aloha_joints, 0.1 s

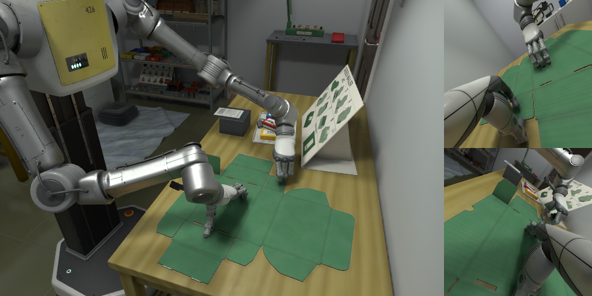R joints 26 13 -26 88 51 -79 -49, 592 -59 754, 2 0 -100, 12 99 0, 104, tips 6 -40 114, 25 143 112, 6 143 112, -12 143 108. L joints 38 33 -37 71 86 -53 -55, 696 175 768, 8 -19 -98, -35 91 -21, 13, tips 16 -28 123, 18 -68 123, 7 -47 80, -11 -44 72. Torso joints 769. Base. Camera 875 -633 1403, -37 76 -54, 90 44 0
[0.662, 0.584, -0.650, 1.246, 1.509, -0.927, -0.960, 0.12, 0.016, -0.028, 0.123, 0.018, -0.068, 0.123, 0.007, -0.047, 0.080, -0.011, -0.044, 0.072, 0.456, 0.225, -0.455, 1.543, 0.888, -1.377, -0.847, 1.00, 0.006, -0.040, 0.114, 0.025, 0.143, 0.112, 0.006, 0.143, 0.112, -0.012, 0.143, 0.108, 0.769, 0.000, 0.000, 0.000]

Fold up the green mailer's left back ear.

[0.665, 0.578, -0.652, 1.244, 1.510, -0.927, -0.956, 0.00, 0.017, -0.035, 0.122, 0.018, -0.068, 0.123, 0.006, -0.047, 0.081, -0.011, -0.044, 0.072, 0.456, 0.217, -0.463, 1.504, 0.880, -1.365, -0.847, 1.00, 0.006, -0.035, 0.118, 0.025, 0.142, 0.112, 0.003, 0.133, 0.119, -0.011, 0.143, 0.108, 0.767, 0.000, 0.000, -0.001]
